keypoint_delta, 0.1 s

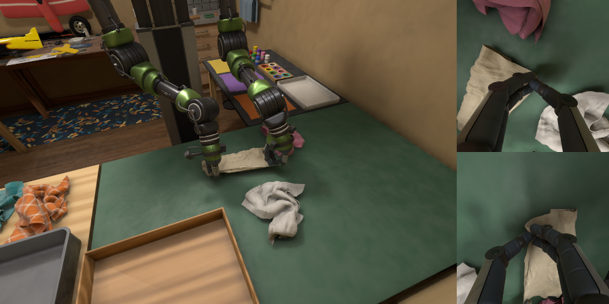R -75 566 483, -4 99 12, -31 -13 94, 0, tips 0 -7 145, 12 4 147, -12 4 147. L 145 561 517, -4 99 12, 67 12 -74, 0, tips 0 3 145, 12 -4 147, -12 -5 147. Base. Camera 600, -3 70 72, 100 4 0

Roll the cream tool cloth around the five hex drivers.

R498508503503501493503502493t500527483i500477487m500479488 L498512507503501491503502491t500474483i500522488m500523488 B500500500
